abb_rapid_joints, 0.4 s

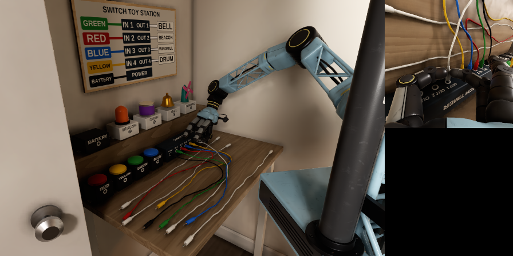R joints 13 65 44 76 -10 67 -113, 746 267 36, -39 41 -82, -58 59 57, 3, tips 0 -15 159, 30 97 176, 0 11 161, -30 96 175. Torso joints 438. Base. Camera -346 504 528, 92 -17 -35, -18 -98 0
MoveAbsJ [13.3,64.9,44.1,75.9,-9.9,66.8,-113.3], vmax, fine, tool0;
g_MoveTo 3.1;
Set_thumb [0.0,-14.9,158.9];
Set_index [30.3,96.5,175.7];
Set_middle [0.0,11.5,160.9];
Set_ring [-30.3,96.5,175.0];
Set_torso [438.2];
Set_base [0.0,0.0,0.0];

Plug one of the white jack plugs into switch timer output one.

MoveAbsJ [13.0,65.1,44.1,75.2,-9.8,67.0,-113.1], vmax, fine, tool0;
g_MoveTo 0.0;
Set_thumb [0.0,8.8,139.8];
Set_index [30.3,95.3,176.4];
Set_middle [0.0,-24.7,128.7];
Set_ring [-30.3,96.1,175.2];
Set_base [0.1,0.0,0.0];
